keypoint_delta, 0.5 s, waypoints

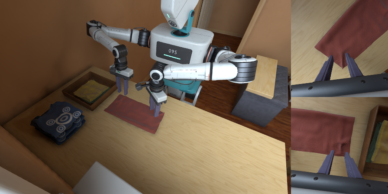R -140 629 673, -5 100 -8, -87 0 50, 37. L 46 625 514, -2 100 0, -41 -1 91, 42. Base. Camera 690, 0 71 70, 100 0 0

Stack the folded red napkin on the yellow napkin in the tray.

R548504511481491464479491460 L423492468482500477516499513 B500500500
